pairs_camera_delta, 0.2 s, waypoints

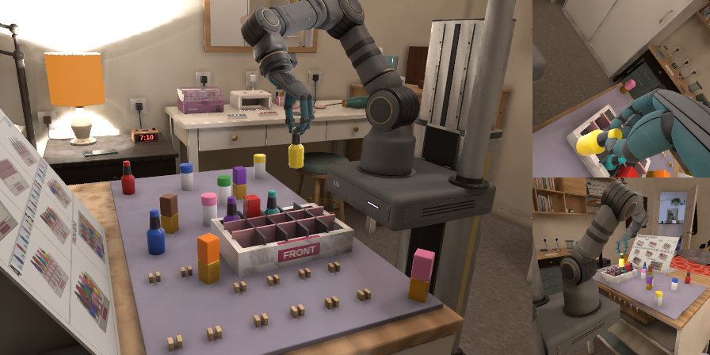R 59 -96 842, -2 95 32, 59 27 -76, 9, tips 13 29 104, 19 51 103, 3 50 101. Base. Camera 377, 2 -95 -32

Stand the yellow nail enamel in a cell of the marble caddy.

position x=+23 y=+18 z=-44 rotation rx=-0.4 ry=-3.4 rz=-1.0 grip=-9 thumb thumb_x=+0 thumb_y=+7 thumb_z=-2 index index_x=+0 index_y=-3 index_z=-1 middle middle_x=+1 middle_y=-4 middle_z=-2 | base forward=+0 left=+0 turn_left=+0.0
